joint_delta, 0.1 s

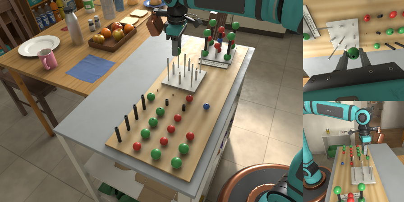R joints 23 0 99 0 81 -30, 613 -238 188, 0 0 -100, -11 99 0, 34. Camera 288 502 689, 39 -61 -69, -88 -47 -7

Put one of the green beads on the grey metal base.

R541493507500501574490
